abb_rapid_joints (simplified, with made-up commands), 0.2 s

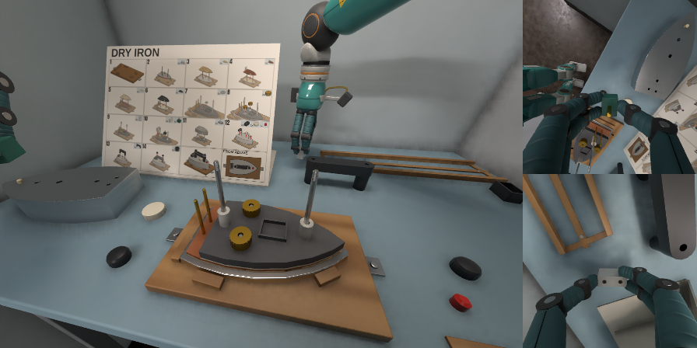R joints 101 40 -105 59 -67 67 70, 600 -182 51, 0 0 -100, -81 59 0, 30, tips 0 -23 145, 12 20 146, -12 28 147. L joints 124 76 -111 126 -74 67 76, 373 211 172, 1 0 -100, 98 17 1, 17, tips 0 17 145, 12 -17 146, -12 -17 146. Torso joints 473. Base. Head -8 32. Camera 197 -13 226, 84 -12 -53, -14 -99 0
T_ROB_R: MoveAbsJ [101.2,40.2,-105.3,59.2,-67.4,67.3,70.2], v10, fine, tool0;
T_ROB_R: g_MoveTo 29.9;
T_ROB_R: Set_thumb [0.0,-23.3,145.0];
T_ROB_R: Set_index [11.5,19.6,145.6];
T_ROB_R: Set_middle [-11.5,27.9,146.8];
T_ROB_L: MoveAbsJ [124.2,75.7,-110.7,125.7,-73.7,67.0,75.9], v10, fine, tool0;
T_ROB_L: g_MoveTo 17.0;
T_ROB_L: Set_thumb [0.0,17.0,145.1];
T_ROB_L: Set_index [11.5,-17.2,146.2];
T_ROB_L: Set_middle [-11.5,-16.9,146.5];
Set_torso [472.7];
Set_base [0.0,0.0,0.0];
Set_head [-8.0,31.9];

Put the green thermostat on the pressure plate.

T_ROB_R: MoveAbsJ [105.0,42.7,-104.7,63.5,-66.9,69.9,72.3], v200, fine, tool0;
T_ROB_R: g_MoveTo 14.7;
T_ROB_R: Set_thumb [0.0,-14.2,142.0];
T_ROB_R: Set_index [11.5,20.4,145.9];
T_ROB_R: Set_middle [-11.5,13.2,142.6];
T_ROB_L: g_MoveTo 2.2;
T_ROB_L: Set_thumb [0.0,5.0,140.7];
T_ROB_L: Set_index [11.5,-7.4,143.1];
T_ROB_L: Set_middle [-11.5,-7.1,143.3];
Set_base [0.1,0.2,0.0];
Set_head [-8.1,31.8];
